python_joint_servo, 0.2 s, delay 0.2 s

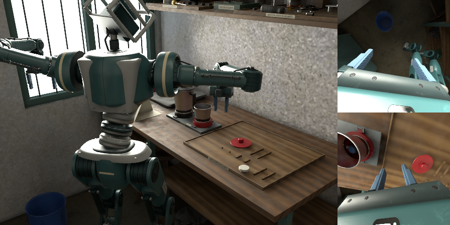R joints 61 80 -68 112 -97 86 44, 383 -393 149, 0 0 -100, -22 -98 0, 44. L joints 56 131 -56 129 111 -82 13, 196 475 285, -1 0 -100, 17 -99 0, 110. Torso joints 398. Base. Camera -1211 -536 779, 90 23 -38, 24 -97 -3
right.servo_j([1.058, 1.393, -1.188, 1.950, -1.697, 1.493, 0.766])
right.gripper.move(0.044)
left.servo_j([0.979, 2.284, -0.977, 2.257, 1.935, -1.434, 0.232])
left.gripper.move(0.110)
torso.move(0.398)
base.move(0.000, 0.000, 0.000)

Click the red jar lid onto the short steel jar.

right.servo_j([0.918, 1.639, -1.266, 1.971, -1.670, 1.239, 0.557])
